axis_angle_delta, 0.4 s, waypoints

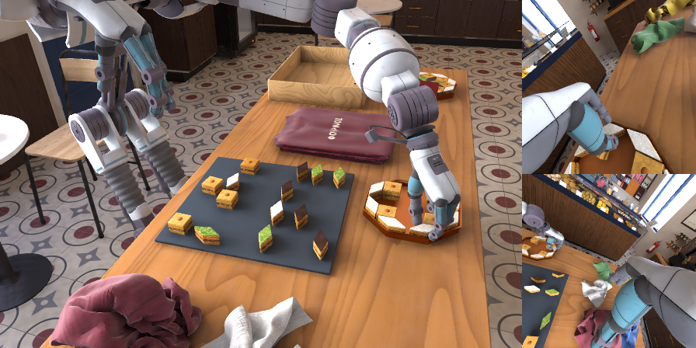R 573 -391 406, 0 0 -100, 100 0 0, 119, tips 21 -14 152, 30 130 154, 6 130 155. L 944 8 40, 0 1 -100, -88 47 1, 17, tips 21 -32 154, 23 -83 156, 9 -55 81. Base. Camera 1122 -764 652, -53 65 -54, 79 61 -5

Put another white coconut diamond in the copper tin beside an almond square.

right position: 0.0 0.0 0.0
left position: 0.0 0.0 0.5; gripper: 1.9; thumb: 0.1 0.1 0.0; index: -0.1 -0.4 -0.1; middle: -0.1 0.2 1.0
base: 0.0 0.0 0.0
